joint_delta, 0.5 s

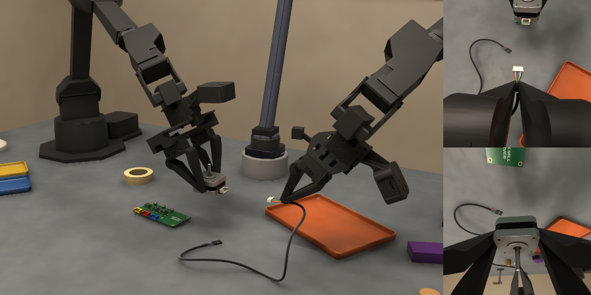R joints 60 24 89 22 42 -41, 292 24 87, 1 51 -86, -100 3 1, 41. L joints 40 -1 127 43 36 98, 300 164 89, 6 -57 -82, -100 -1 -6, 3. Camera 942 388 382, -84 -44 -31, -46 89 0

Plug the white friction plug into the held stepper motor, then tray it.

R593594317416565641490 L479335645488522490497
